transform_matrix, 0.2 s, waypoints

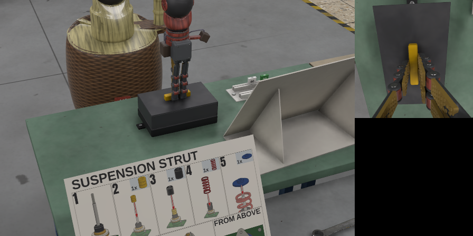R 581 117 919, -1 0 -100, 99 14 -1, 15. Camera 1930 -206 1745, -81 19 -55, 23 97 0
matrix: -0.140 0.990 -0.014 0.581 0.990 0.140 -0.001 0.117 0.001 -0.014 -1.000 0.919; gripper: 0.015

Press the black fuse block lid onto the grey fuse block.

matrix: -0.140 0.990 -0.021 0.580 0.990 0.140 -0.007 0.117 -0.004 -0.022 -1.000 0.906; gripper: 0.000
